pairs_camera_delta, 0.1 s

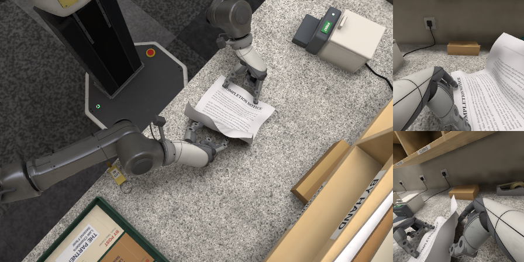R 42 4 870, 39 -48 79, 84 53 -10, 39, tips 12 13 134, 16 88 136, 7 47 80, -11 43 71. L 138 -117 988, -26 67 70, -90 -43 8, 62, tips 10 4 134, 17 -102 137, 7 -47 75, -11 -44 67. Camera 953, -1 -23 -97

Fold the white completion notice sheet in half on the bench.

R: position x=+11 y=-17 z=-1 rotation rx=-4.0 ry=-2.0 rz=+0.5 grip=-1 thumb thumb_x=+0 thumb_y=+0 thumb_z=+0 index index_x=+0 index_y=+0 index_z=+0 middle middle_x=+0 middle_y=+0 middle_z=+0 ring ring_x=+0 ring_y=+0 ring_z=+0 | L: position x=+0 y=+0 z=+2 rotation rx=+0.0 ry=+0.2 rz=+0.0 grip=-3 thumb thumb_x=+0 thumb_y=-3 thumb_z=+0 index index_x=+0 index_y=-4 index_z=-1 middle middle_x=+0 middle_y=+0 middle_z=+1 ring ring_x=+0 ring_y=+0 ring_z=+0
